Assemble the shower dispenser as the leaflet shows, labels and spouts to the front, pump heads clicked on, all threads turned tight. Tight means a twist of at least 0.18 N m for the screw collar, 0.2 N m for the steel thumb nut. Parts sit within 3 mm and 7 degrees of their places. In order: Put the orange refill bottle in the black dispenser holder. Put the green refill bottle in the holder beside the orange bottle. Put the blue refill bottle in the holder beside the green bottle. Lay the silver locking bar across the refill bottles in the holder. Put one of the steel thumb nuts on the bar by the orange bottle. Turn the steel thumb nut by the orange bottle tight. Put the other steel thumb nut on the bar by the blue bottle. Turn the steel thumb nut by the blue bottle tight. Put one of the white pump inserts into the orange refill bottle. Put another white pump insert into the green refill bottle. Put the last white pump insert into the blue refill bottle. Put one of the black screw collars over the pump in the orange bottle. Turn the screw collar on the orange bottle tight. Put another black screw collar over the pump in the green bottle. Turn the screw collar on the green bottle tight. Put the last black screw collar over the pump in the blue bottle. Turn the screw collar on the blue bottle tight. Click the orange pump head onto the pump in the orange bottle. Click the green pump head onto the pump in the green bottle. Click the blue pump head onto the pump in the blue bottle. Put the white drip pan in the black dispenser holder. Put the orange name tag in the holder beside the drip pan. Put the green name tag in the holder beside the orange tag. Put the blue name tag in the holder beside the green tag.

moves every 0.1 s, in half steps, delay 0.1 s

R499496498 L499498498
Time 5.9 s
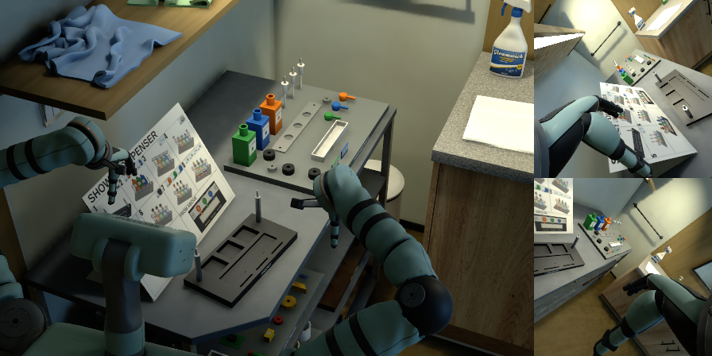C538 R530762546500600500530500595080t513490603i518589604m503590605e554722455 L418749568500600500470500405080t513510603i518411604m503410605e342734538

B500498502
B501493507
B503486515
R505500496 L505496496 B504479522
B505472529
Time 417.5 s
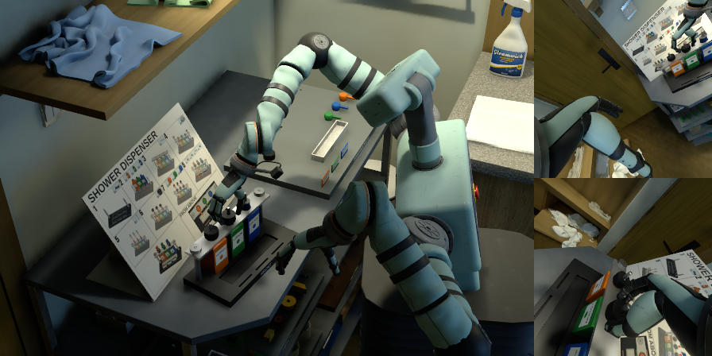C538 R470798600500600501428501431037t513515605i520564605m505564605e522734677 L513753507500600500599500485080t513510603i518411604m503410605e576756464

R501498504497412500500t500505500i500495500m500495500
R501498504499416498500t500502500i500498500m500498500
R503498500497440500500t500508499i499497500m500496499
R503498500497474500500t501515497i499494499m500494498
R504498502500524500500t501517495i499493498m500493497
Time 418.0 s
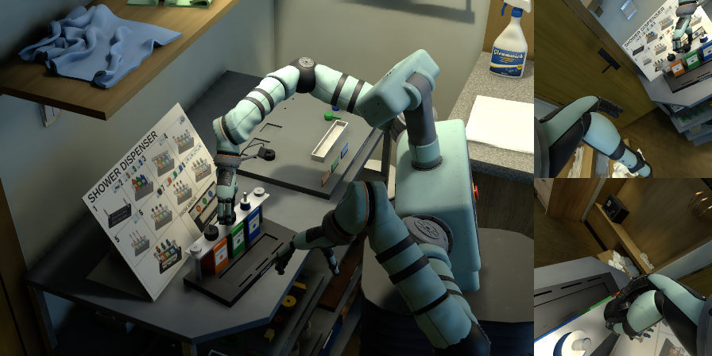C538 R469798600500600500480500402028t513520605i520560605m505560605e517752681 L512753507500600500599500485080t513510603i518411604m503410605e576756464

R504498502500566500500t501514497m500494498e521434501
R504496502500584500500t501511497i499495499
R503496500500588500500t502510498
R502496499498588501500t502509498m500494499
R503496500498588501500t502509498i500496499m500495499
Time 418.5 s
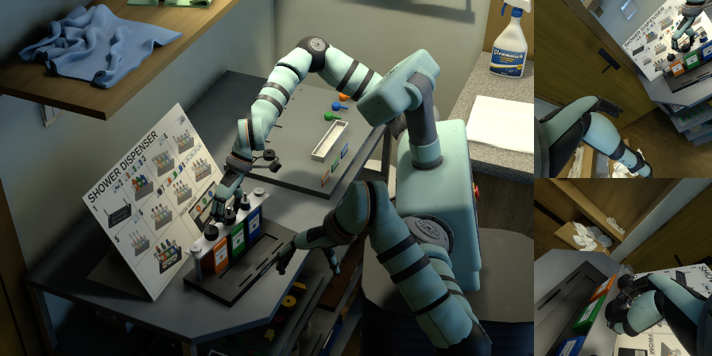C538 R470799600501600500424501435027t512520604i520560605m505560605e522734678 L513752507500600500599500485080t513510603i518411604m503410605e576756464

R503496500501588502500t502508498m500496499
R501496502501590502500t501506499i500498500m500497499
R501496502501590502500t500502500i499499500m500499500
R503496500501584502500t500499500i499501500m500501500
R503496500501560502500m500501500
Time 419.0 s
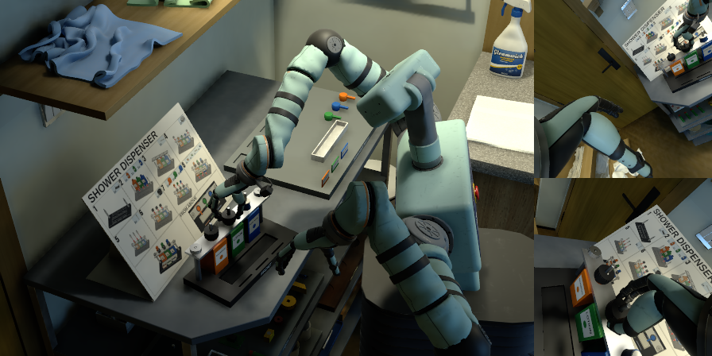C538 R469799600501600499402501520029t511519604i520560605m505560605e529717650 L513753507500600500599500485080t513510603i518411604m503410605e576756464

Rt501498500i500502500m500502500e497506477
R503496503503476500500t501498500i500503500m500502500
R502498506500434500500t501498500i500503500m500503500
R503498503500416500500t500498500i500501500m500502500
R503498503500412500500t500498500m500501500
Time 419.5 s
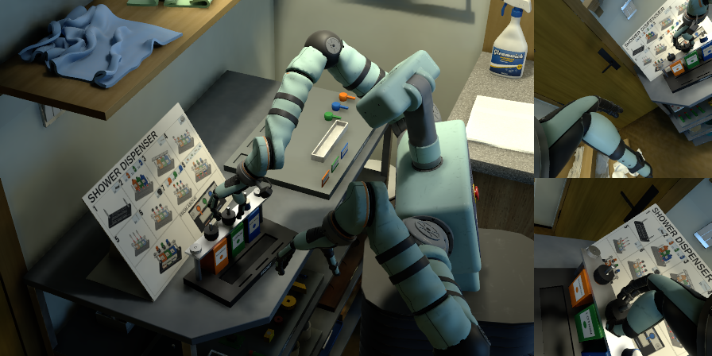C538 R470799600500600500400500499035t512516604i520563605m505564605e528719655 L513753507500600500599500485080t513510603i518411604m503410605e575756464

R503496500499412498500
R503496500499412498500i500501500
R501498502497410500500
R501498504497410500500t501503500i500498500m500497500
R501498504497412500500t501504500i500499500m500498500
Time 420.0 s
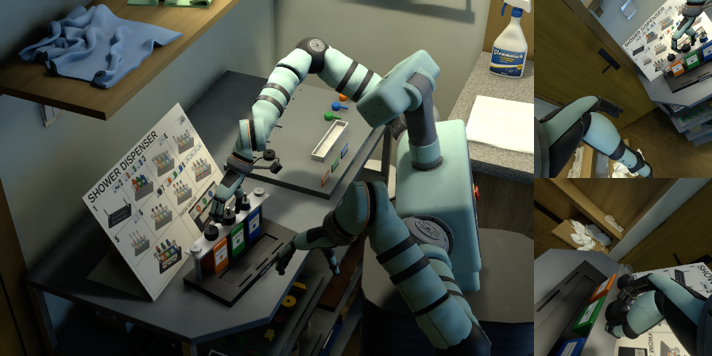C538 R470798600500600501441501420036t512515604i520564605m505564605e521740680 L513753507500600500599500485080t513510603i518411604m503410605e576756464

R504498502497416500500t501515497i500493499m500493498
R503498500497440500500t500503500i500497500m500497500
Rt500508499i500496500m500495499
R504498499500524500500t501516496i499492499m500491498
R503498500500566500500t501522493i499491498m500491497e521434501
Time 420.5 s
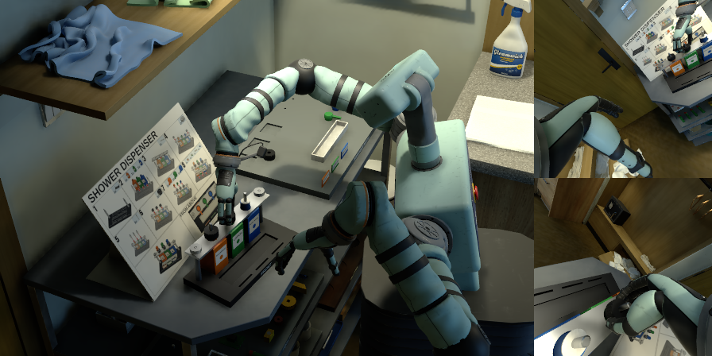C538 R469799600500600500476500403028t513519604i520560605m505560605e517753681 L513753507500600500599500485080t513510603i518411604m503410605e576756464

R503496500500584500500t501515496i499495499m500493498
R503496500500588500500t501515496i499494499m499492498
R503498500500588500500t502512497i500495499m499493498
R501498502500588500500t502510498i500496499m500494498
R501496502501588502500t502508499i500497500m500495499
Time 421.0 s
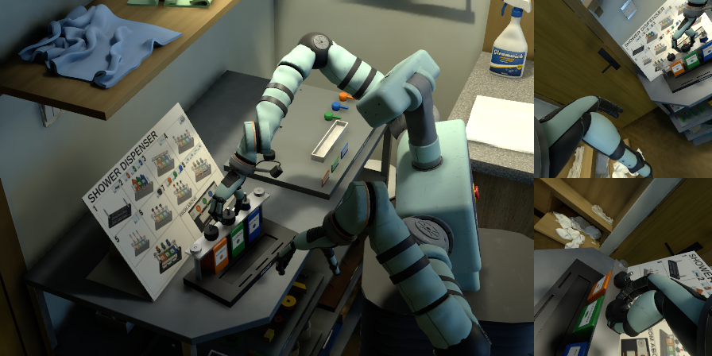C538 R470799600501600500410501456027t512520604i520559605m505560605e525726670 L513753507500600500599500485080t513510603i518411604m503410605e576756464

R503496503501588502500t501506499i499498500m500496499
R501496502501588502500t500502500i500499500m500499500
R501496502501584502500t499500500i500500499m499500500
R503498500501560502500t500499500i500501500m500501500
R504498502503532500500i500502500m500502500
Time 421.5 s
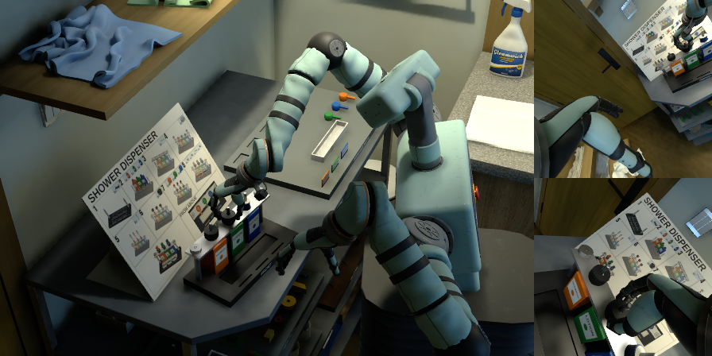C538 R469799600500600499403500525029t512519605i520560605m505561605e529717650 L513753507500600500599500485080t513510603i518411604m503410605e575756464

R503496503503512500500t501498499i500503500m500503499
R504496502t500498500i500503500m500503500
Rt500498500i500502500m500501500
R503498500t500498500
hold
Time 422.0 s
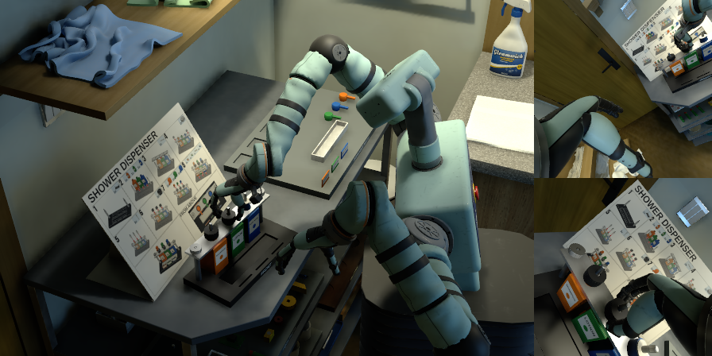C538 R470799600500600500406500534035t512516604i520563605m505564605e530717645 L513753507500600500599500485080t513510603i518411604m503410605e575756464

hold
R501498502500464500500
R501498502500426500500
R502498506499412498500
R502498506499412498500
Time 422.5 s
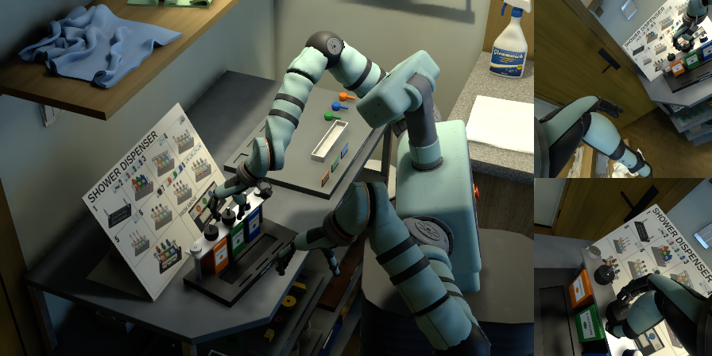C538 R469799600500600501400500499036t512515604i520564605m505564605e528718654 L513753507500600500599500485080t513510603i518411604m503410605e575756464

R503498503497412500500e481554591
R503498500497412500500
R503496500498412501500
R501498502498412501500t501503500i500497500m500497500
R501498504499410498500t501504500i500499500m500498500
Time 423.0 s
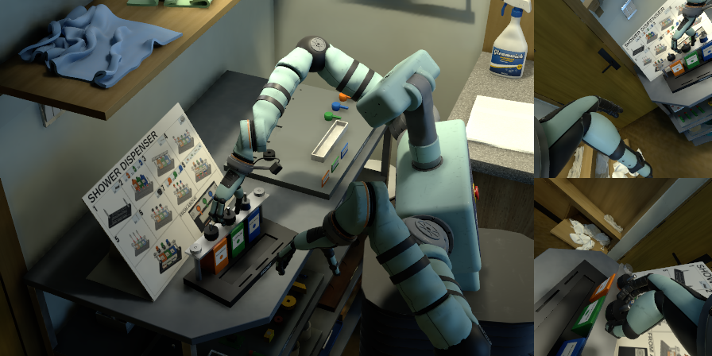C538 R470799600500600501434501425036t512515604i520563605m505564605e522734677 L513753507500600500599500485080t513510603i518411604m503410605e576756464

R501498504499416498500t501515497i499493499m500493498
R501498502497440500500t502526492i498487497m500488496
R503496500497474500500t502527490i498486496m500486495
R503496500499528498500t501519494i499491498m500490497
R503496500500574500500t500515496i500494499m499493498e522428498
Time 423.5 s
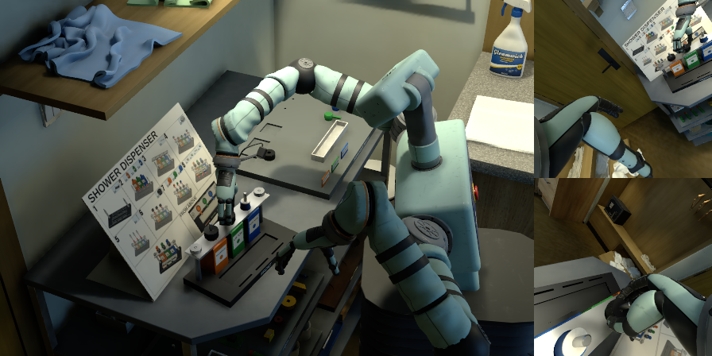C538 R469799600500600501476501403026t513521604i519559605m506560604e517752681 L513753507500600500599500485080t513510603i518411604m503410605e576756464

R503496500500590500500t500510498i500496500m499496499
R503496500498594501500i499497500
R503498500498596501500t501509498i499497499
R501498502500596500500t501507498i500498499m500497499
R500496503501596502500t501502500i500499500m500499500e523434396
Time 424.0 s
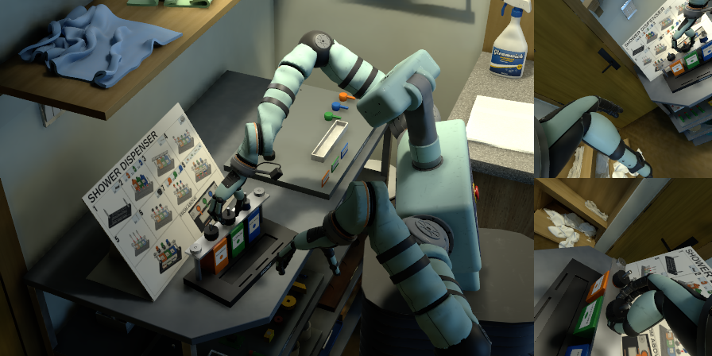C538 R470799600501600499407501463027t512520604i520559605m505561605e526724668 L513753507500600500599500485080t513510603i518411604m503410605e576756464

R501496502503590503500t501499500i500500501m500501500
R501496502503564503500t502499500i500501500
R501496502501534502500t502499500i500502500m500502500
Rt501498500i500503500m500503500
Rt500498500i500503500
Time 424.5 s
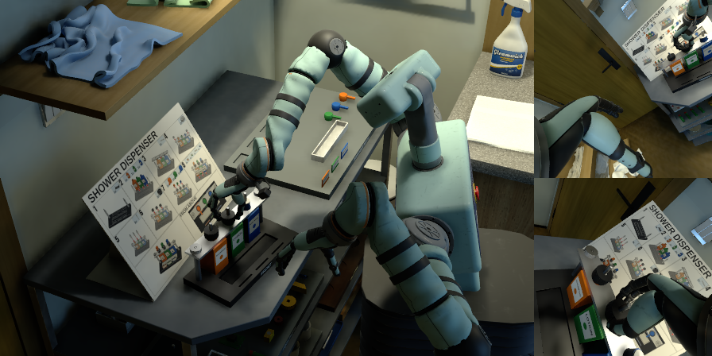C538 R469799600500600500401500512032t512518604i520562605m505563605e529717651 L513753507500600500599500485080t513510603i518411604m503410605e575756464

Rt500498500m500501500
Rm500499500
hold
Rt500499500
R504498502500496500500
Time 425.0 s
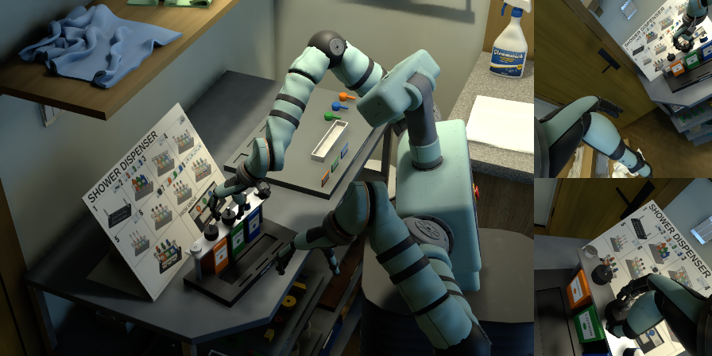C538 R469799600500600500401500512035t512516604i520564605m505563605e529717651 L513753507500600500599500485080t513510603i518411604m503410605e576756464

R504498502500470500500t501499500m500501500
R504498502500444500500
R503498503500432500500
R503496503500432500500
R503496503500458500500
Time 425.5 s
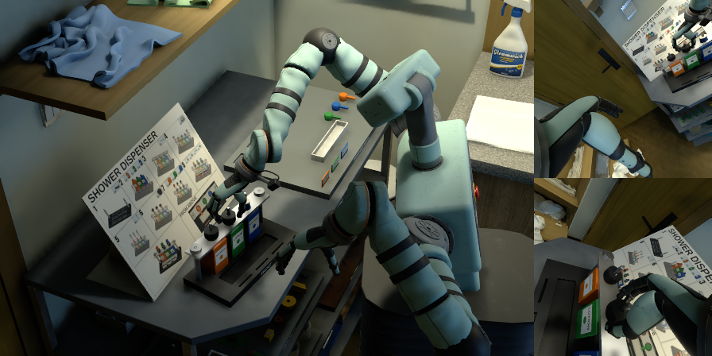C538 R470799600500600501406500465036t513515604i520564605m505564605e526723667 L513753507500600500599500485080t513510603i518411604m503410605e576756464

hold
R503496500499498498500
Rt500502500i500497500m501498500
Rt500504500i500495500m501492500
Rt500504500i500495500m500496500
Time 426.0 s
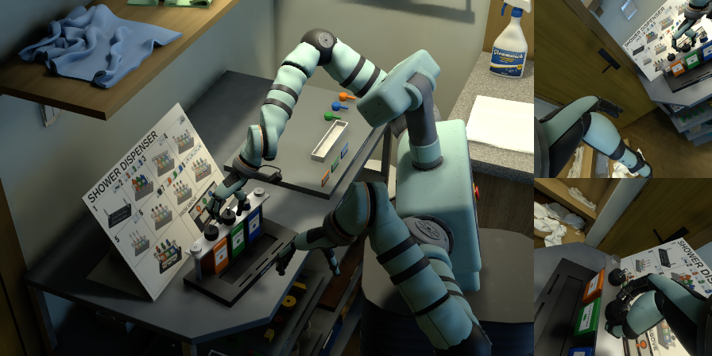C538 R470799600500600500409500459032t513516604i520561605m506562605e525725669 L513753507500600500599500485080t513510603i518411604m503410605e576756464

Rt500504500i500495500m500495500
Rt500499500i500499500m500499500
R503498500t501512498i499494499m500493498
Rt502526492i498488496m499487495
Rt503534486i498484494m499483493
R503498503498502501500
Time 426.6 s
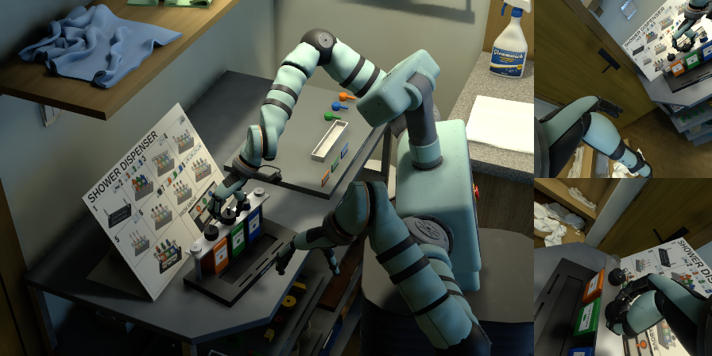C538 R469799600500600500409500459025t513520604i520557605m505559605e525725669 L513753507500600500599500485080t513510603i518411604m503410605e576756464

R503498503500520500500t502527490i498487496m499485494
R503496500500538500500t502523493i498488497m499486495e509474454
R503496500500546500500t503525491i497487496m499485494
R503496503500548500500t505527490m500484494
R503498503501548502500
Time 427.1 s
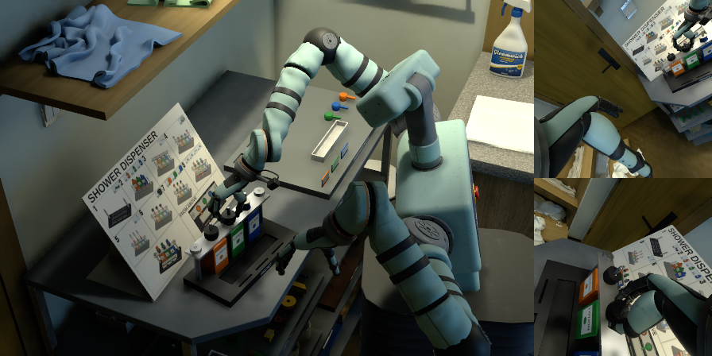C538 R469799600501600500401501486025t509520604i521556605m505559605e528719659 L513753507500600500599500485080t513510603i518411604m503410605e576756464

R503498503501550502500t507525492i498488497m500485495
R501496504500550500500t509523493i498489497
R502498506500546500500t511522494i498490498m499486495
R504498505501528502500t512521494i497492497
Rt514519495i497493498m499487496e495506491
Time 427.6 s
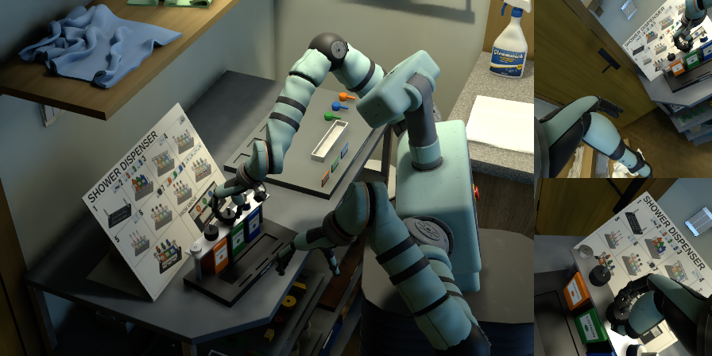C538 R469799600500600500404500528024t505520604i521555605m506559605e530716645 L513753507500600500599500485080t513510603i518411604m503410605e575756464

Rt515518495m499488496
Rt516517496i497494498
R502498506500506500500
R502498506499520498500i497493498
R504498505499532498500t515519495i497492498e491512479
